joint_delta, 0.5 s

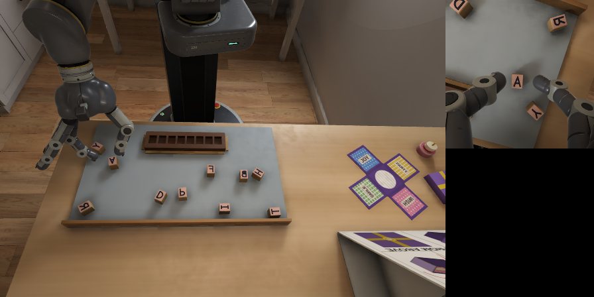R joints 3 25 -50 127 56 45 -27, 449 -310 887, 39 -2 -92, 2 -100 3, 36, tips 0 -31 176, 30 122 159, 0 28 178, -30 122 159. Torso joints 696. Camera 824 -160 1406, -51 20 -84, 27 96 7

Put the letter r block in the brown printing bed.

R618626589283423653403501t500500500i500504496m500499500r500504496
